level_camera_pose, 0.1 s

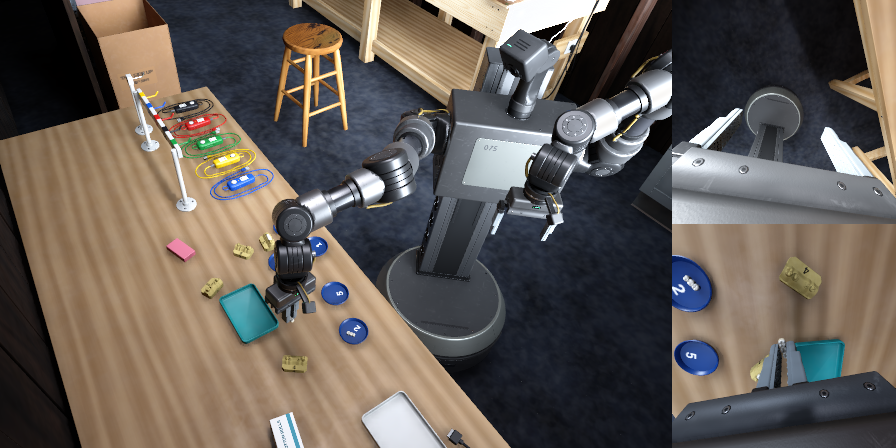R -52 975 607, -5 100 -6, -73 -8 -67, 9. L 492 817 763, 0 100 0, -99 0 13, 110. Camera 1046, 4 73 68, 100 -6 0
R487744402495600494427492433009 L623704441500600500401500513110

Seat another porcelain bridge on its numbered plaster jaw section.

R488745393493600493454491412006
